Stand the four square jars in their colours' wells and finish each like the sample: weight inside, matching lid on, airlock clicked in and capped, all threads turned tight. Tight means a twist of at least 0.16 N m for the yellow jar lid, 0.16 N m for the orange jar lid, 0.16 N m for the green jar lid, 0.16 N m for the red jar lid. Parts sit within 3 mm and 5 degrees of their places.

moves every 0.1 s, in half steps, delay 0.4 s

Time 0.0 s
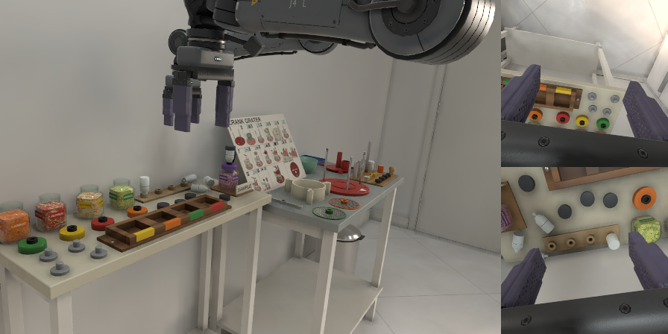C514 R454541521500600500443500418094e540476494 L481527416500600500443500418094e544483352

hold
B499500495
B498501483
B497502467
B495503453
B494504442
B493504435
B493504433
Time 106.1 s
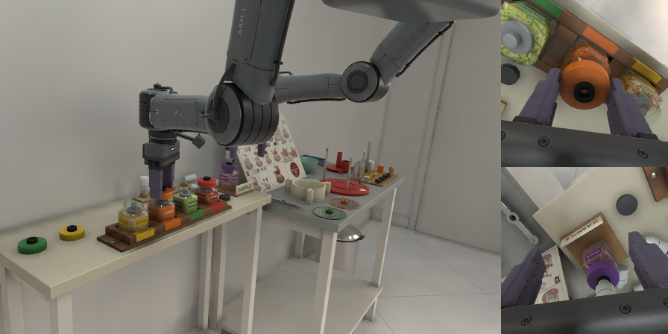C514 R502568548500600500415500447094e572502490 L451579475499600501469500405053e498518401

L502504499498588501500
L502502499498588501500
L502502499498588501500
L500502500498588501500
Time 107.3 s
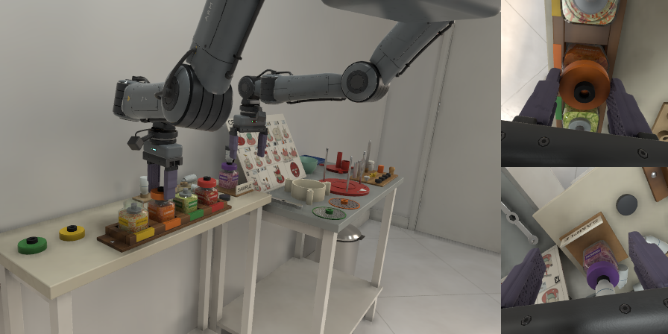C514 R502568548500600500415500447094e572502490 L451580475499600501425499566053e479513406

L502502499500588500500
L502502499500588500500
L502502499498588501500
L502502499498590501500
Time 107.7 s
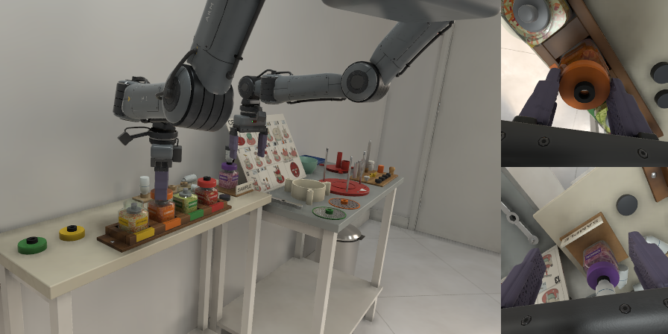C514 R502568548500600500415500447094e572502490 L451580475499600500491500600053e480514406

L500502500498590501500
L500504500500588500500
L500504500500576500500
L502502499498544501500
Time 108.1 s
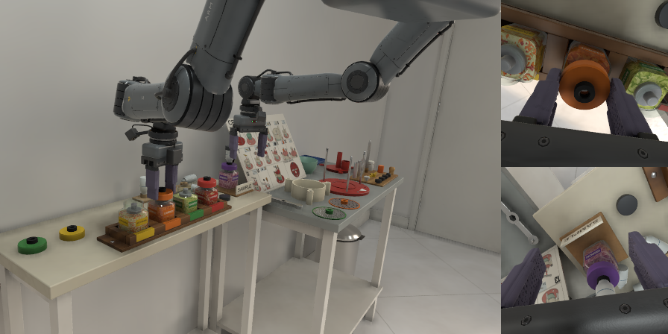C514 R502568548500600500415500447094e572502490 L451580475499600501549500587053e480514406

hold
hold
hold
L502502499500498500510e510504498
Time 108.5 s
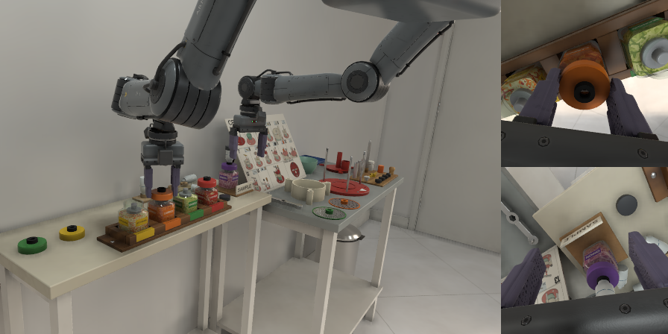C514 R502568548500600500415500447094e572502490 L450580475500600501593500536053e475512404

L502502499500498500509e510504498
hold
hold
hold
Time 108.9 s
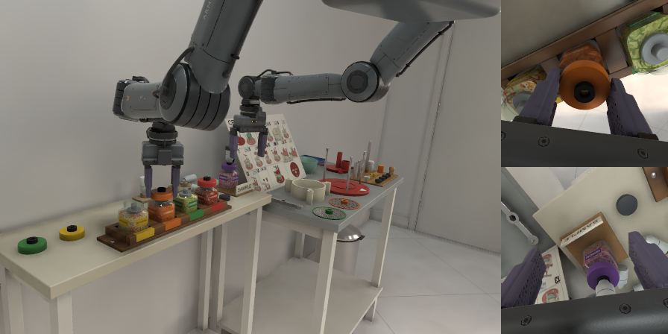C514 R502568548500600500415500447094e572502490 L451580475500600500594500534053e478513406

hold
L496500502501486502500e515504500
L499500503501446502500e557516500
L503500501500410500500e575520496
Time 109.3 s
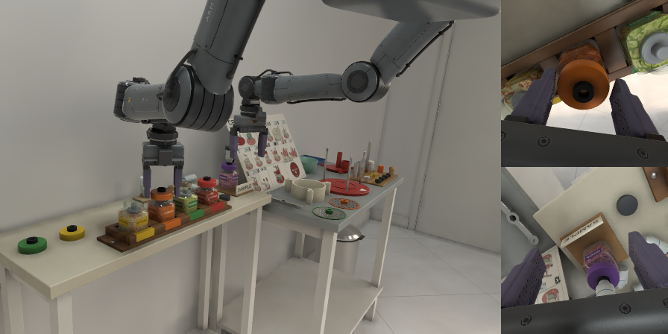C514 R503568548500600500415500447094e572502490 L451580475500600500594500534062e480514405

L504500498502396499500
L499500498500394500500
L496500497500394500500
L500498500501394502500
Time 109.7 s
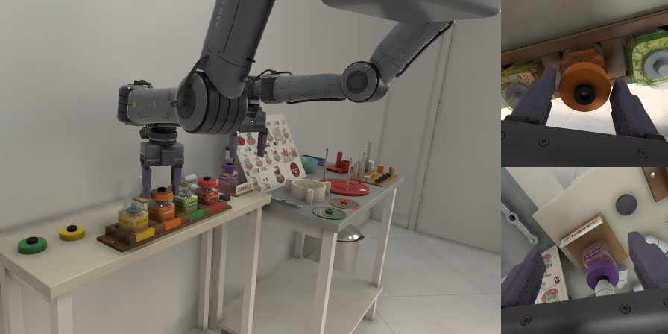C514 R502568548500600500415500447094e572502490 L450580475499600501586501551062e485515406

L502500499501396502500
L500500500502396499500
L501500502502394499500
L501500502500396500500
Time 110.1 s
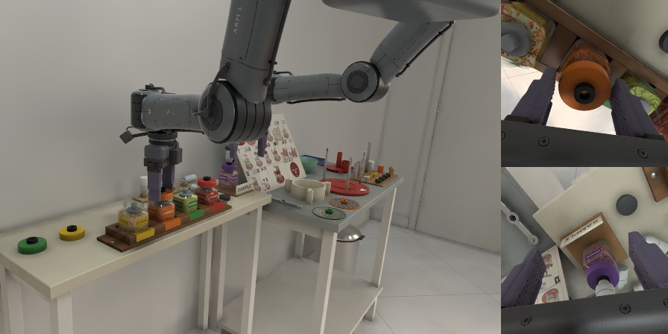C514 R502568548500600500415500447094e571502490 L451580475500600500512500599062e495517403

L500500500500396500500
L500500500501396502500
L500500500500396500500
L500500500500396500500
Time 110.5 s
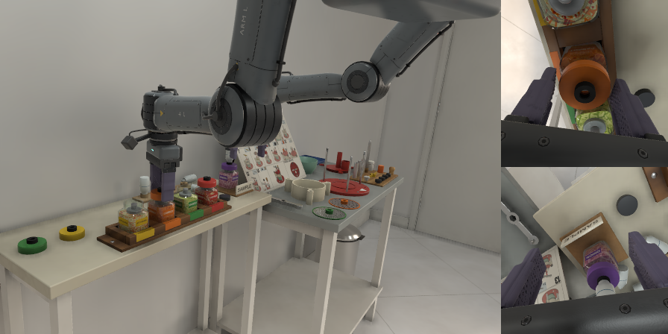C514 R503568548500600500415500447094e572502490 L451580475500600501436499577062e499518401

L500500500500396500500
L499500498500394500500
L500500500500394500500
L501500502500396500500
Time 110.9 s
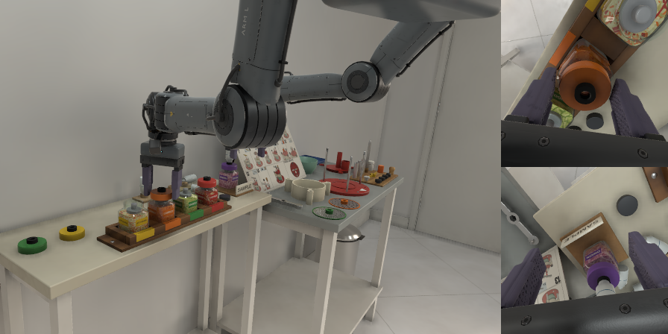C514 R503568548500600500415500447094e572502490 L451580475500600500400500506062e501518399

L500500500502396499500
L500500500502396499500
L498500501500396500500
L498500501500396500500
